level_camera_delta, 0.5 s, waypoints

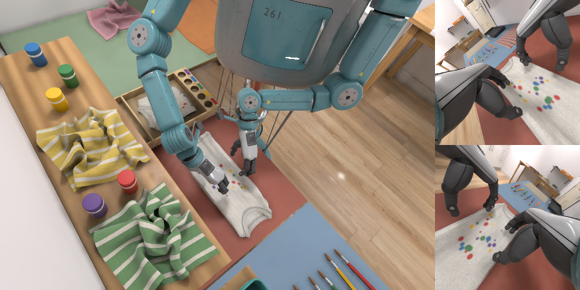R 75 792 348, 11 98 14, 78 0 -62, 63, tips 15 8 124, 21 86 125, 4 86 125. L 160 792 414, -16 98 -7, -40 0 92, 63, tips 15 -8 124, 21 -86 126, 4 -86 125. Base. Camera 866, 10 85 52, 99 -11 0

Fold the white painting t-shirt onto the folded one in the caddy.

R503552499497506503501t500500500i500500500m500500500 L499551498501494496501t500500500i500500500m500500500 B500500500
